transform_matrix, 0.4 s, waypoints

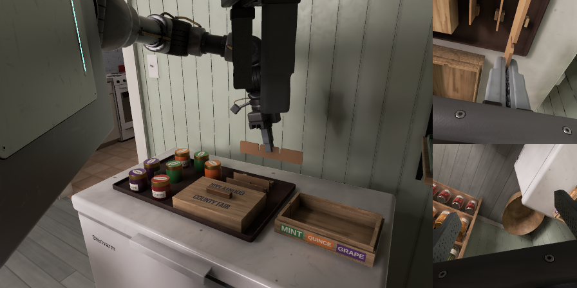R 316 -16 418, 0 0 -100, 0 100 0, 110. L 489 495 150, 16 -13 -98, 66 75 0, 2. Camera 250 -279 459, 9 93 -34, 99 -11 -4
right matrix: -1.000 0.001 0.000 0.316 0.001 1.000 -0.001 -0.016 0.000 -0.001 -1.000 0.418; gripper: 0.110
left matrix: -0.736 0.659 0.156 0.489 0.646 0.752 -0.134 0.495 -0.206 0.002 -0.979 0.150; gripper: 0.002

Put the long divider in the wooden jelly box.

right matrix: -1.000 0.002 0.000 0.317 0.002 1.000 0.000 -0.016 0.000 0.000 -1.000 0.418
left matrix: -0.723 0.673 0.155 0.553 0.658 0.740 -0.142 0.332 -0.210 -0.001 -0.978 0.149; gripper: 0.000
